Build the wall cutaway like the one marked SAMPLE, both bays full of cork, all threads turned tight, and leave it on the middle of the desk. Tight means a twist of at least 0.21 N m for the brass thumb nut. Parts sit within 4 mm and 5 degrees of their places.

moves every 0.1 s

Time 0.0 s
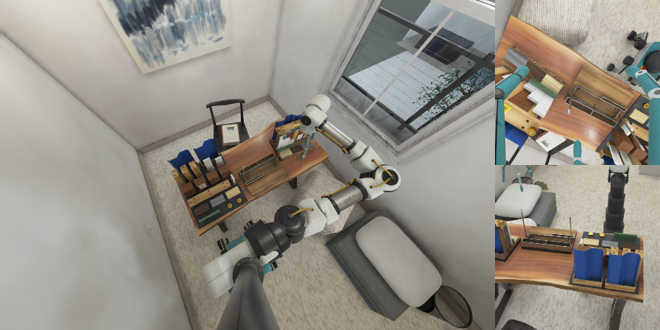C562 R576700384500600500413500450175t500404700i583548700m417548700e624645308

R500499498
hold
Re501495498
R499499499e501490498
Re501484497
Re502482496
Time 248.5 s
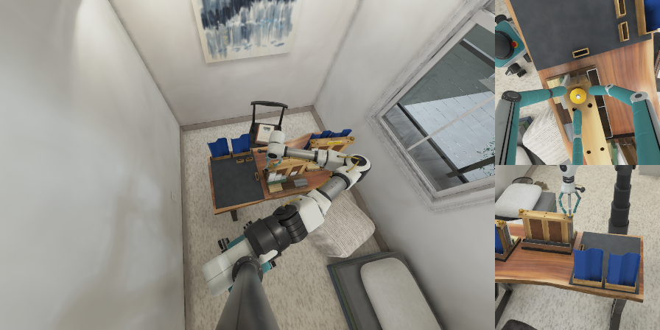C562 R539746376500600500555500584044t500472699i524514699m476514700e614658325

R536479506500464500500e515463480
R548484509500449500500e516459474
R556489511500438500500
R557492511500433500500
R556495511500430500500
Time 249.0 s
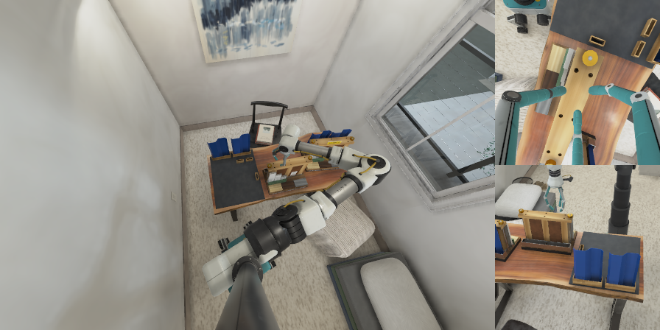C562 R558740380500600500489500599044t500472699i524514699m476514700e620642316

R553497510500430500500
R552497510500430499500
R552497510500430499500
R552498510501430499500
R553499510501430500500
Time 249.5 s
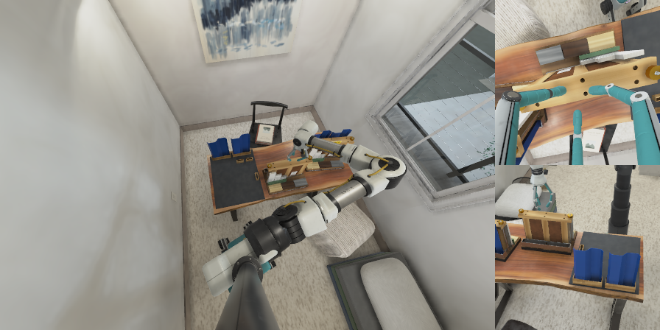C562 R580739385500600500410500544044t500472699i524514699m476514700e621632309

R554500510500430500500e503496491
R556501511500431499500e503501494
R554505510500435499500e502505498
R551509510501442499500e501506501
R538513507501459499500e500508504
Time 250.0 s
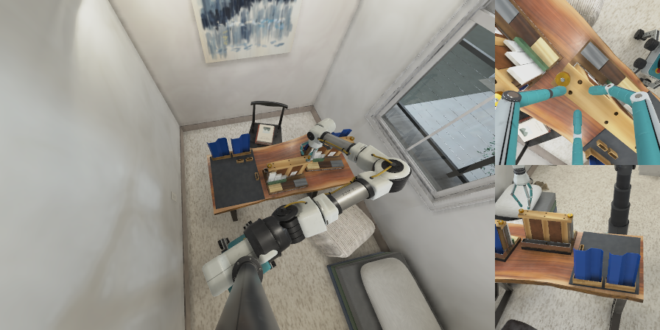C562 R603741390499600500412499452044t500472699i524514699m476514700e622631306

R525515504501475499500
R512512501
hold
R500501499500499500500
hold
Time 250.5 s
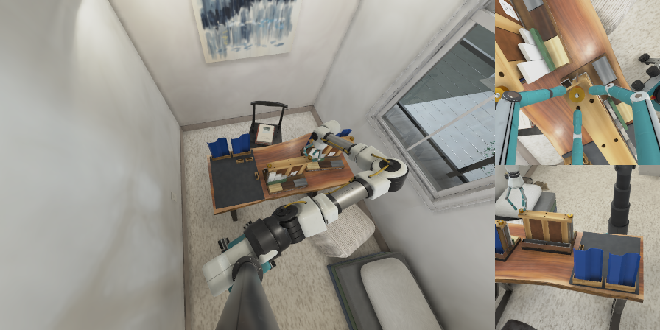C562 R610746391500600500425500434044t500472699i524514699m476514700e622633307

hold
hold
R500502499
R500507500t500503500i498499500m503498500
R500512500t500508500i493496500m507496500
R500513500t500511500i490494500m509494500
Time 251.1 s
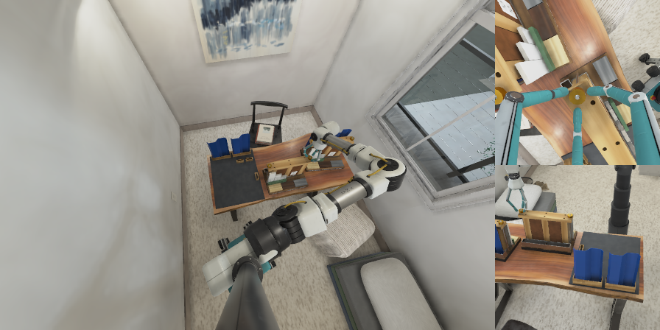C562 R610748391500600500425500434032t500478700i520512699m481511700e622634308

R500509499t500506498i492495498m508495497
Rt500501500i500500501m501499500
R499501498t500508498i490494497m510495497
Rt500519495i478487492m523488492
Rt500520493i476486489m525486490
Rt500521492i473484487m527485488
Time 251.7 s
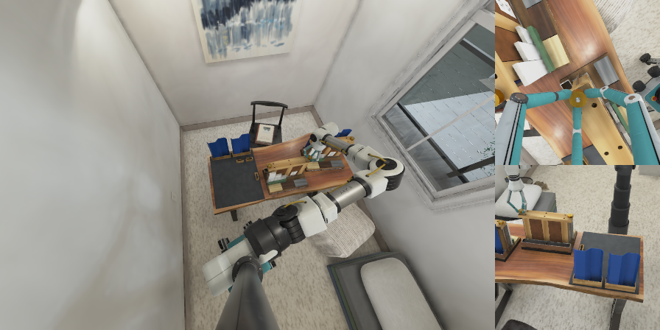C562 R610750391500600500425500434022t500483699i516510699m485508699e622635309

R499500498500513500500t500524490i468480484m532483485
R499499498500536500500t500526490i467479484m534483484
R499499498500558500500i467480484m533483485
R499499498500570500500
R499499498500575500500t500525490
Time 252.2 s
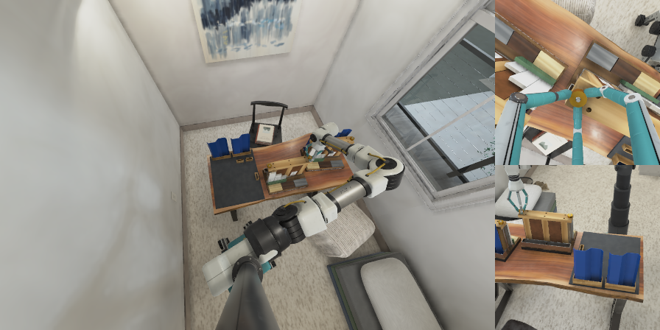C562 R610750392500600500400500491022t500483698i517509699m486508698e621634309

R499499497500576500500
R499499497500577500500
R498499498500577500500
R498499498500577500500
R498499498500577501500i466482484m531482485
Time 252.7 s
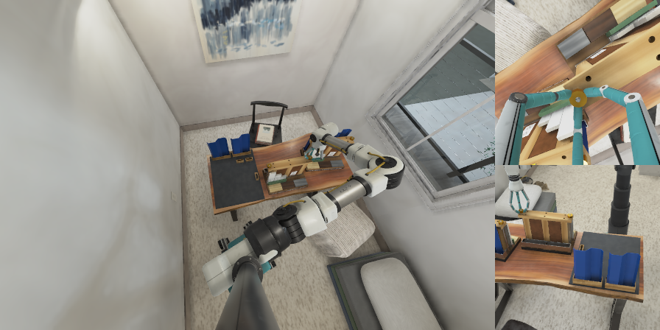C562 R610751391500600500446500584022t500483698i517508699m486509698e621633310

R497499498500564501500e500506503
R497499499500540500500
R497499499500518500500t500525491i465483484
hold
hold
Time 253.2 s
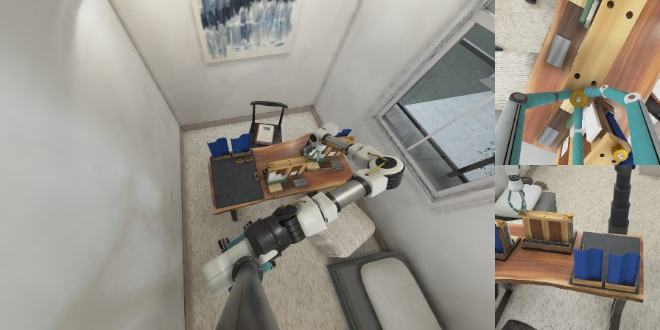C562 R610751391500600500489500599022t500483698i517508699m487509698e621633310

hold
R497499499501520500500i464484484m530480486
R497499499501536500500
R497499500500535500500
R497499500500522501500
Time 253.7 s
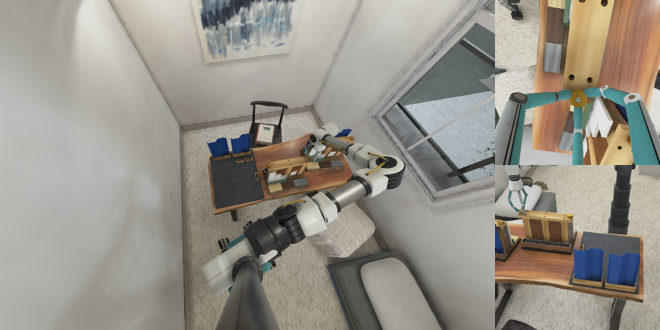C562 R610751391501600500520500598022t500484698i517509699m486509699e620633310

hold
hold
hold
Ri463484483m530480485
R497499500500513500500
R497499500500536500500
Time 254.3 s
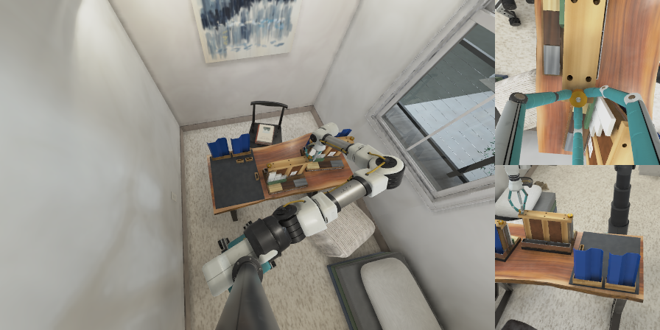C562 R610751391500600500526500596022t500484698i517509699m486509698e620633310

R497499500500545500500
R497499500501535500500
Rt501524491i462486483m529479485
Rt501524491m527477486
hold
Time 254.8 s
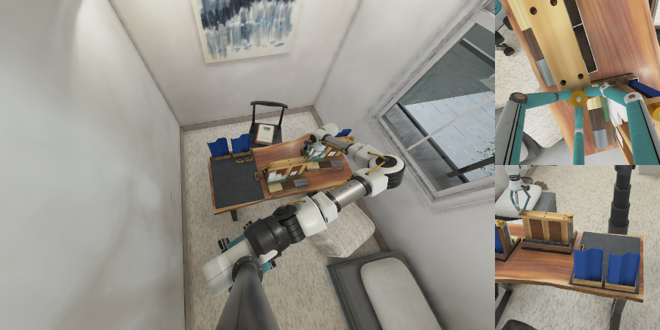C562 R610751391500600500562499578022t500484698i518508699m488510698e620632310

hold
R498499501500513501500t501524491i461488482
R498499501500523501500
R498499501500523500500
Rt501524491i460489482m526476485
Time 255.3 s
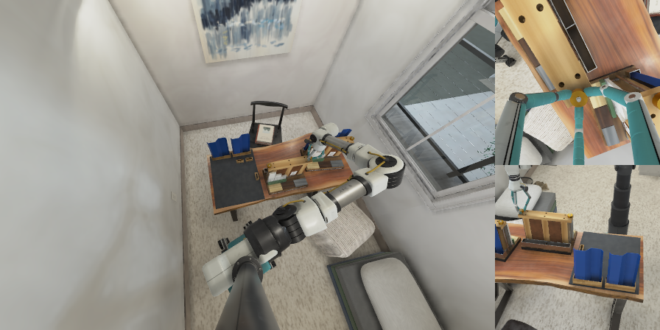C562 R610751391500600500575500566022t500484698i518508699m488510698e620632310

hold
Rt501524492m525475486
Rt501524491i459490482
Rt501524491
R498499502t501512496i479494493m513487494
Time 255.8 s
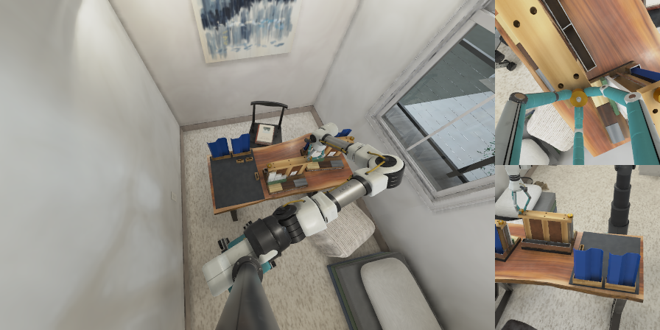C562 R610751391501600500577500563022t500484698i518508699m488510698e620632310

Rt500500501i500499500m501500500
Rt500499500i501500500m499501500
Rt500499500i501501500m499501500
Rt500499499i501502500m499500500
Rt500499499i502502500m499501499
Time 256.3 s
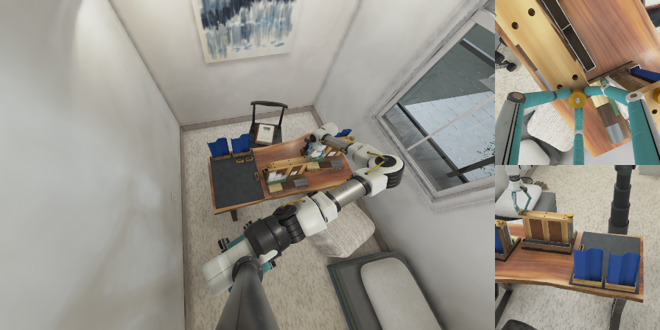C562 R610751391500600500578500563029t500480698i520509699m484512699e620633310

Rt500493500i505504500m492504500
Rt500491501i504504500m490504500
Rt500494501m493502501
Ri500502501m498500501
Ri500501500m500499500
Ri500501500
Rm500499500
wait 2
R499488498
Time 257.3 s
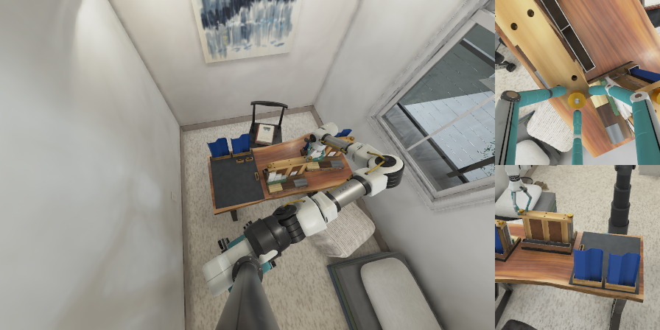C562 R610751391500600500578500563044t500471699i525514699m475514699e620633310

R496479499
R487472503500501500500
R474474507t500502500i498499500m502499500
R456480514500502500500t500504500i496498500m504498500
R440486520500503500500t500504500i496498500m504498500
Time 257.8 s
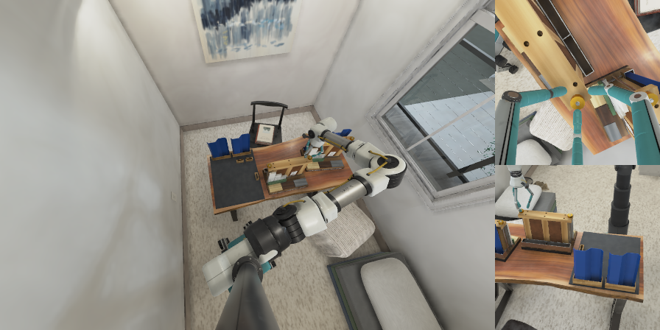C562 R603742394500600500579500562040t500474699i523513699m477513699e620632310

R429490525500504500500t500504500i496498500m504498500
R423493527500504500500t500504500i496498500m504498500
R421495527500504501500t500504500i497498500m504498500
R420495527501505501500t500503500i495497499m505497499
R420496527501505500500t500512497i485491495m515491495e463569544
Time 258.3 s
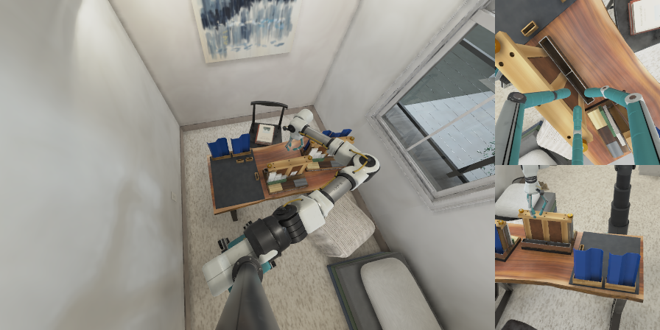C562 R572740405500600500582500557026t500480699i517510699m484510699e615654324

R420495527501506500500t500503499i497498499m504498499
R420495528500506500500t500497501i505503502m495503502
R420495528500506500500
R420496527500505500500
R420496527501505500500
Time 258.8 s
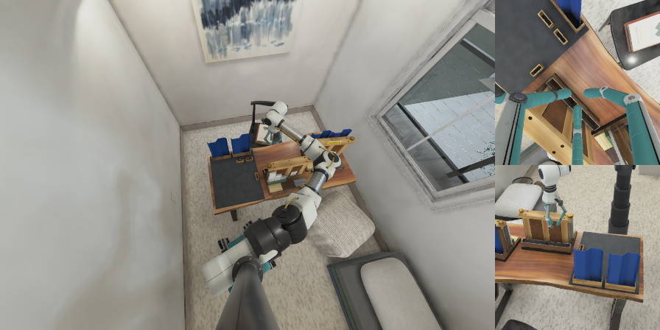C562 R540738418500600499587501550025t500481699i516510699m484510700e592677343

R420497526501505500500
R420496527501505500500
R421497526501504499500
R423498526501504499500
R430502523e428494518
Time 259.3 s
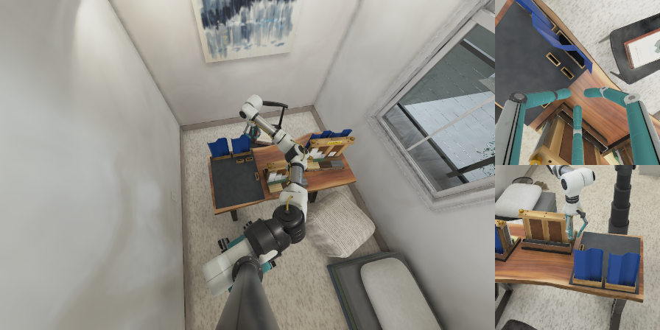C562 R507738430500600499590500544026t500481699i517510699m484510700e560683357

R441506519501503500500
R458510514
R473513508
R486511504
hold
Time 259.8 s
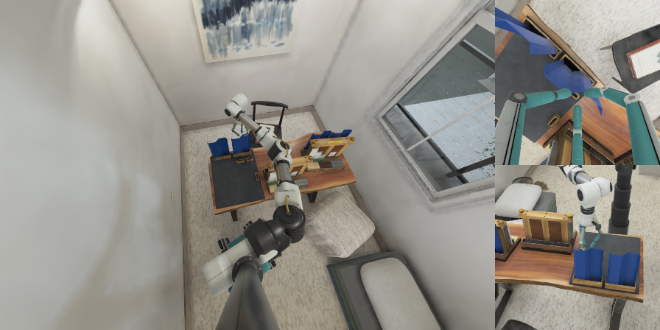C562 R490742436500600499591500542026t500481699i517510699m484510700e542682360

hold
hold
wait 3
R500498497
hold
hold
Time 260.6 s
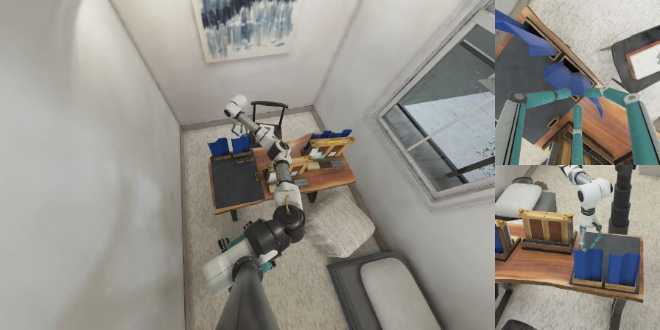C562 R490743437500600500591500542026t500481699i517510699m484510700e542682360

hold
R498504498
R497510498t500502500i498499500m503498500
R497516498t500504500i496497500m504497500
R498517498t500504500m505497500
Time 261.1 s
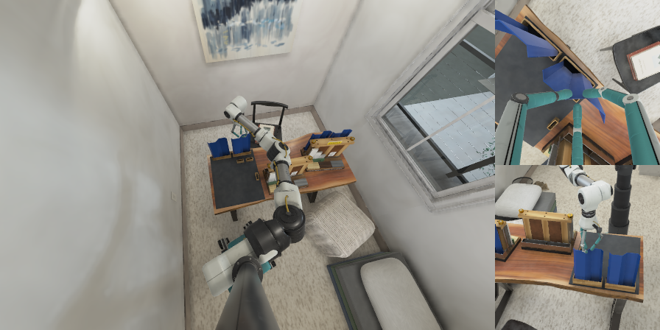C562 R489747436500600500591500542019t500484699i514508699m487507700e541683360

R499513498t500504500i496498500m505497500
Rt500504500i496498500m505498500
Rt500504500i496498500m505497500
Rt500504500i496498500m505497500
Rt500504500i496498500m505497500
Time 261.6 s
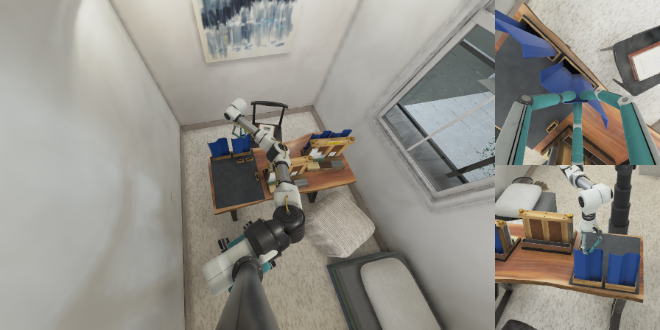C562 R489750437500600500591500542006t500490699i509505700m493504700e540685360

Rt500504500i495497500m500500499
Rt500505500i495497500
Rt500501500i498500499m503498499
Rt500510495i485493493m519489492
Rt500520490i474485485m529483485
R500497498t500522490i471484484m531482484
R500494498
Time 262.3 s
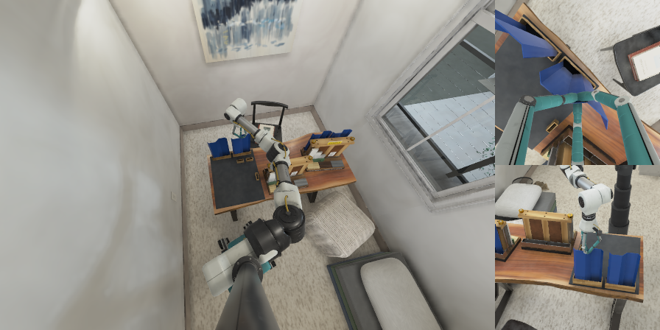C562 R489750436500600500591500542000t500495698i504501699m494503699e540685359

R500489498t500520491
R500484498t500522490i471484483m532481482
R499478498t500525488i467482480m535479479
R499474498t500528486i464480477m539477475
R501470497i463480477m539476475
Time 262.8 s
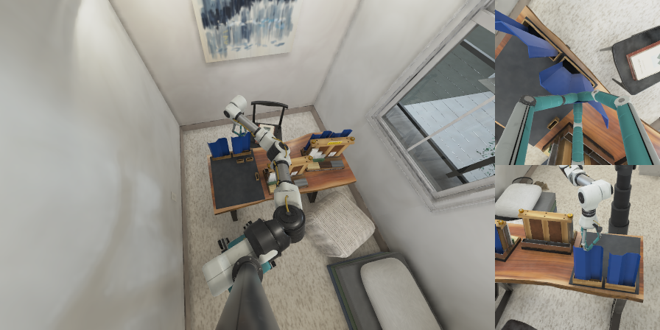C562 R489744436500600500591500542000t500496697i504501698m495504699e541683360

R505469496
R513470493e514490502
R522473490500501500500e523492501
R535477486500502500500e537496497
R547480483500503500500e547500493
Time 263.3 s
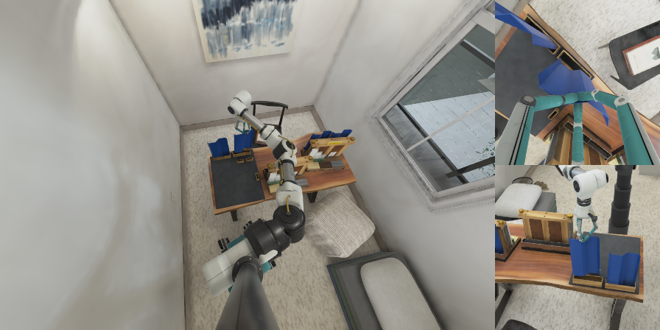C562 R497734433500600500591500541000t500496697i504501698m495504699e549680360

R558484480500503500500e561495489
R568487476500504500500e570491484
R574490474500505500500e574487479
R577492472499505500500e573486473
R578494472499505500500
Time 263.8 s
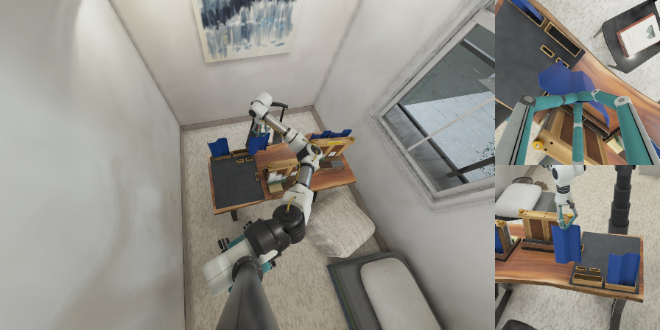C562 R526730424500600501594500535000t500496697i504501698m495504699e577677352

R578494473499505500500
R578494473499506500500
R578494473500506500500
R578494472500506500500
R577495472500505500500
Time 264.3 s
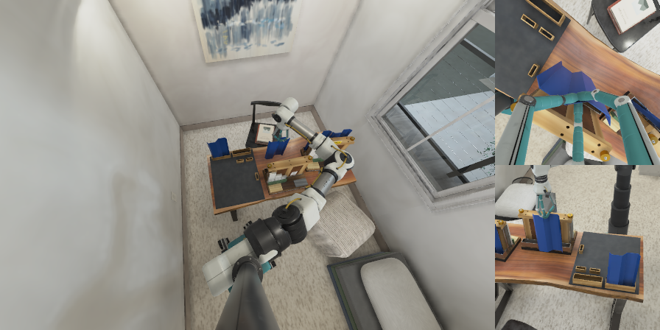C562 R558730413500600501596500527000t500496697i505501698m496504699e604667335

R574496472500505500500
R569498473500504500500
R560501475500504500500
R550503478
R538506482
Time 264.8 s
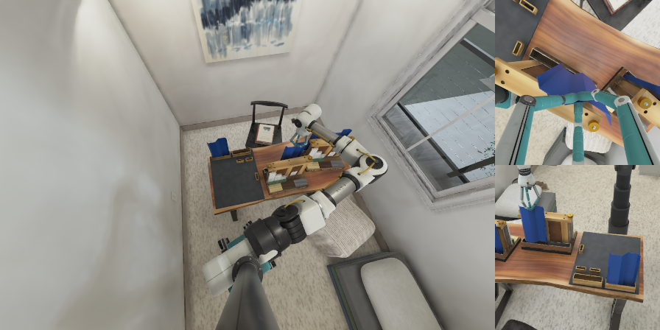C562 R584731404499600501598500522000t500496697i505501698m496504699e618646319

R527507486500501500500
R516507489
R509505492
R503502495
R501500496
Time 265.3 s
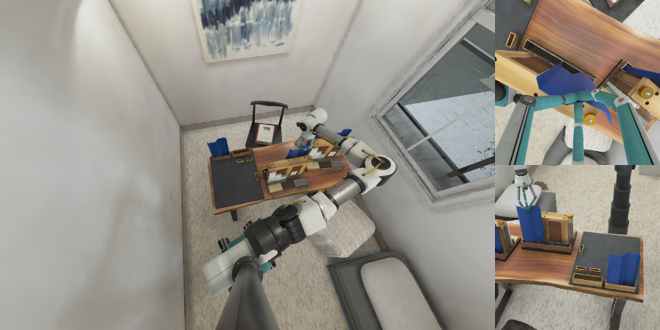C562 R590735400499600500598500521000t500496697i505501698m496504699e619640314

hold
hold
R499497498
hold
hold
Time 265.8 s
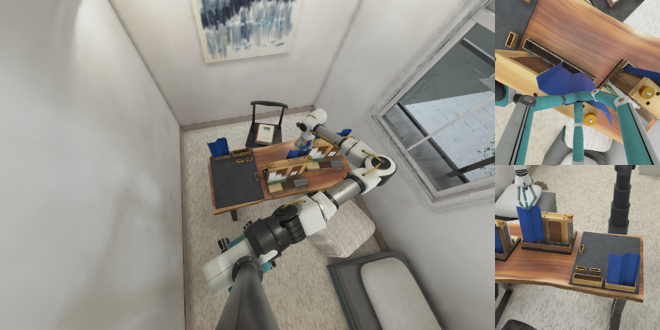C562 R590735400500600500598500521000t500496697i505501698m496504699e619640314

hold
R500496498500502499500
R500497497500504500500
R501497497500505500500
R501498496500505500500
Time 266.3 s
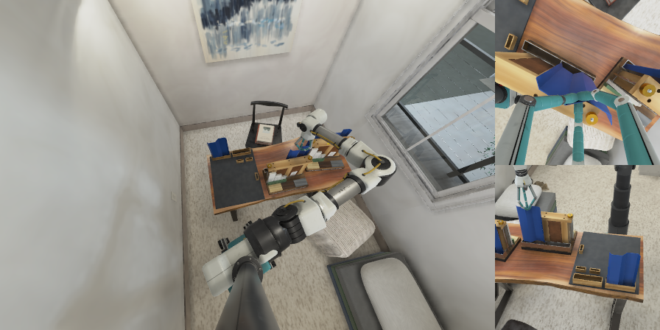C562 R590735400500600500598500517000t500496697i505501698m496504699e620640314

hold
hold
R499496498
hold
hold
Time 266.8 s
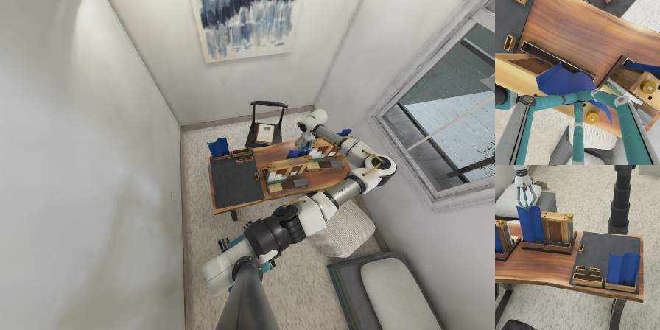C562 R591736400500600500599500515000t500496697i505501698m496504699e620640314

hold
hold
R498496498
hold
hold
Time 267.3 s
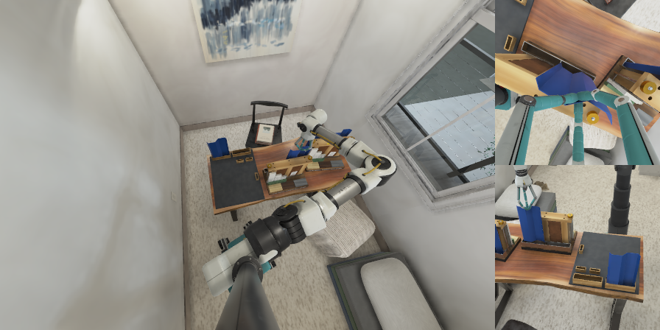C562 R590735400500600500599500515000t500496697i505501698m496504699e619640314

hold
R500497498
R500499498500501500500
R500501498
R499503498500502500500
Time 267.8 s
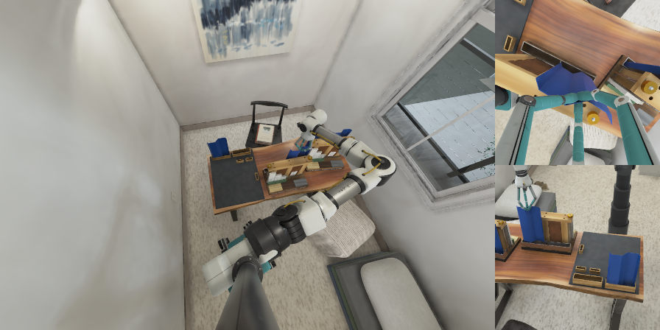C562 R590736400500600500599500514000t500496697i505501698m496504699e619640314

R499503498
R499502498
hold
hold
hold
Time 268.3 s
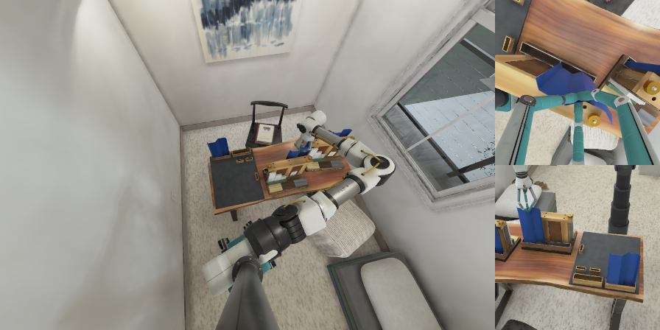C562 R590738400500600500599500513000t500496697i505501698m496504699e619641314

R498500499500498499500
R497503500500497499500
R497506501500495499500
R497507501500494499500
R498508499500493499500
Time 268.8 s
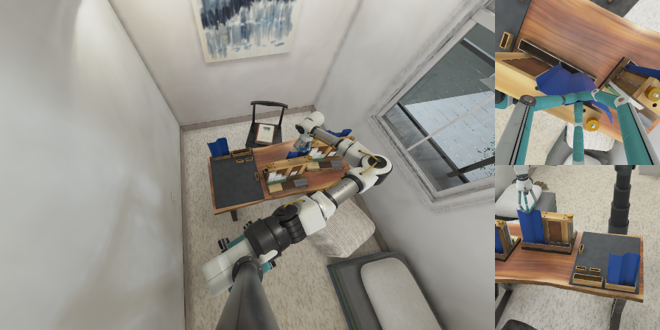C562 R590741401501600499598499519000t500496697i505500698m496504699e619643316

R498509498500493499500
R499508498500494500500
R499508498500495500500t500521490i471485484m529480483
R500505498t500507497i490495495m510493495
Rt500499500i501500500m499500500
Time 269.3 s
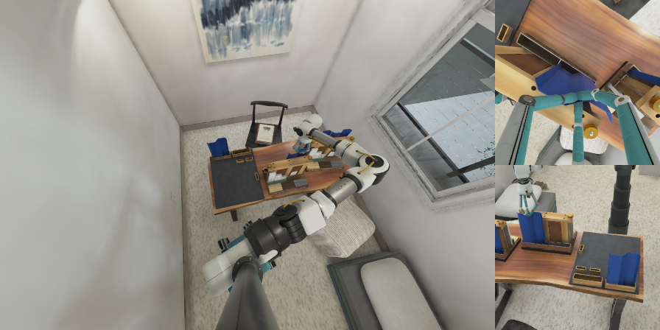C562 R590745401502600499596499526000t500494698i506500699m495504700e618644317

Rt500499500i501501500m499501500
Rt500499500i501501500m499501500
Rt500499500i501501500m499501500
Rt500495500i505504500m495503500
Rt500492500i508508500m492504499
Rt500493501i509509500
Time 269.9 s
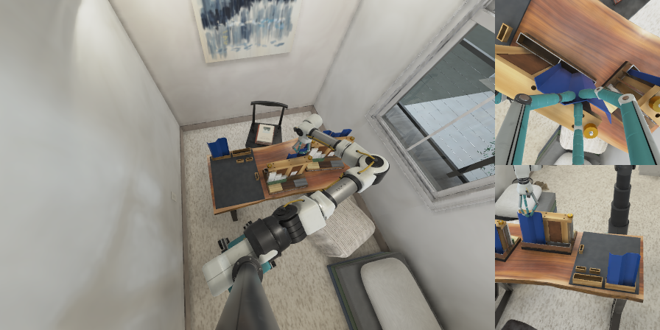C562 R590745401502600499596499526013t500488698i512504699m489508700e619644317

Rt500496501i506508500m496501500
Rt500498501i503505501
hold
Ri499500500
Ri497497500
Ri496497500
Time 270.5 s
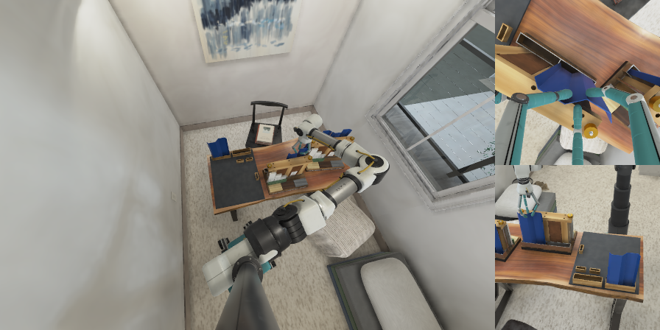C562 R590745401502600499596499526025t500483699i518512700m485509700e619645318

Ri496497500
Ri498498500
hold
R499494498
R499485498
R495477499
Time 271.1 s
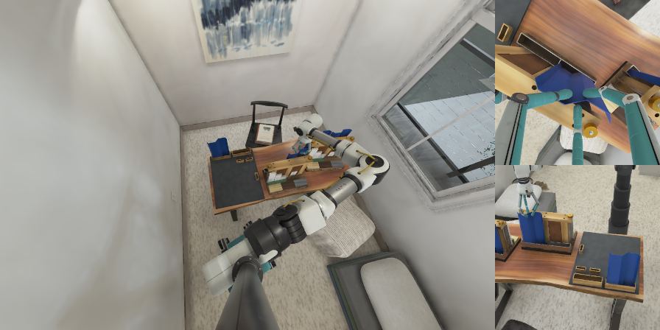C562 R590744401502600499596499526022t500483699i516508700m485509700e619644317

R487473500
R473476503t500497500i501501500m498500500
R457482507500499500500
R441488509
R430493511500498500500
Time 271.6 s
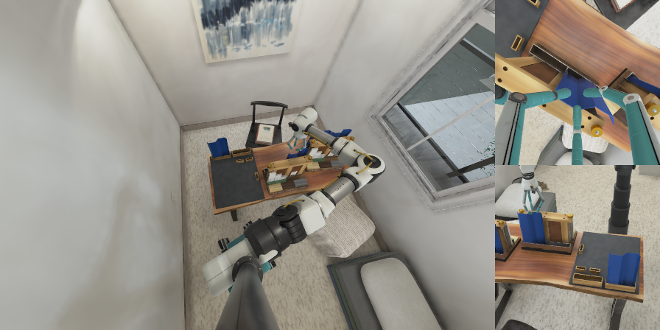C562 R578736403502600500596499527026t500480699i516509700m483509700e617649321

R423496512500498500500
R421498513500497500500
R420499513
R420499513500497500500e450545539
R420499513501497500500e446537538
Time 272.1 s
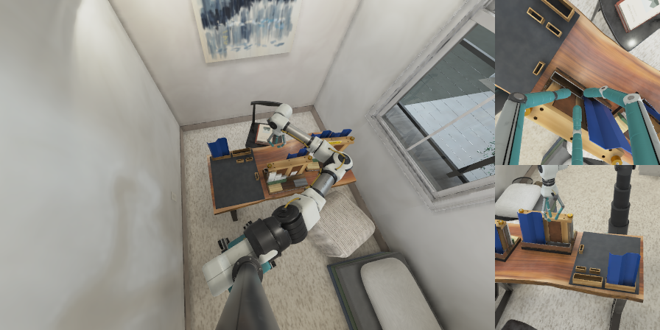C562 R546736409501600499595499530026t500480699i516509700m483509700e601671337

R419499512501497500500e442530536
R420500512501497500500
R420500512501497501500
R420500513501497501500
R420500513500497501500
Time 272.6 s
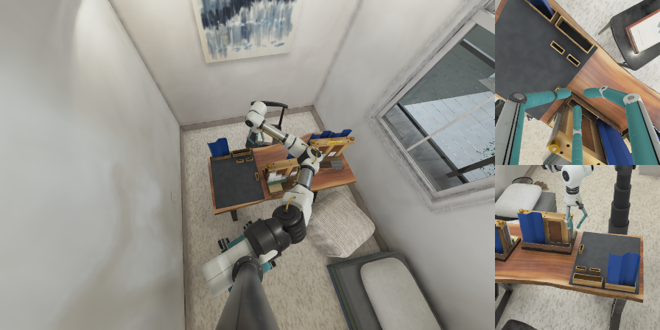C562 R513736415501600500594499535026t500480699i516509700m483509700e576682352

R420500512500496500500
R420500512501496500500
R420500512501497500500
R420499512501497501500e425492512
R421500512e423487508
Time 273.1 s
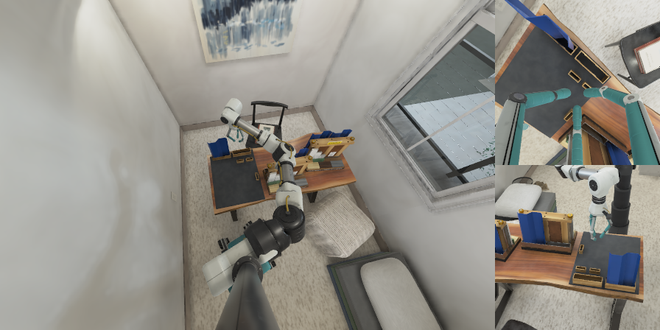C562 R480737422501600499592500539026t500480699i516509700m483509700e544684360

R422501512501497501500e421482504
R427503511
R435506510502498500500
R448510507
R464513504
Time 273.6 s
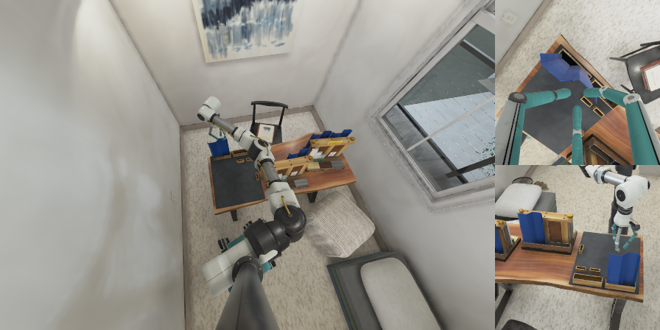C562 R451739427500600499591500542026t500480699i516509700m483509700e513676359

R480513502
R491508501
hold
hold
hold
